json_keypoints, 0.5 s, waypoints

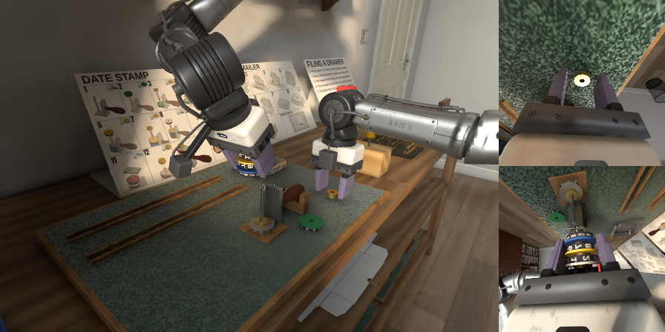R 363 -106 976, -54 -3 -84, 6 -100 0, 46. L 141 -64 862, 0 0 -100, 3 100 0, 45. Base. Camera 719 208 1157, -69 -62 -37, -67 74 1
{"right": {"points": [427.6, -102.1, 1076.4, 360.8, -73.2, 975.5, 364.6, -138.6, 975.5]}, "left": {"points": [140.9, -64.5, 982.0, 141.9, -31.7, 862.1, 139.8, -97.0, 862.0]}, "base": [0.0, 0.0, 0.000]}

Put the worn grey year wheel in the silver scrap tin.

{"right": {"points": [553.9, -146.0, 1078.9, 483.2, -139.8, 977.9, 502.1, -194.7, 978.0]}, "left": {"points": [267.4, -77.0, 1042.7, 230.8, -37.0, 928.3, 230.1, -117.4, 928.7]}}
